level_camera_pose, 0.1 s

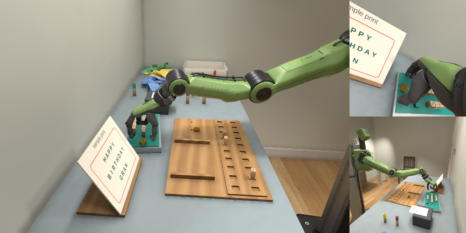R -101 422 743, -5 100 -8, -97 -3 24, 60, tips 16 7 125, 24 81 126, 6 82 126, -10 40 66. Base. Camera 482, 1 42 91, 100 -3 0
R475605436495600492403497524060t500500500i500500500m500500500r500500500 B500500500

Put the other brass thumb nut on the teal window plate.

R478597438493599491405496531057t499503500i500501500m500501500r500500499
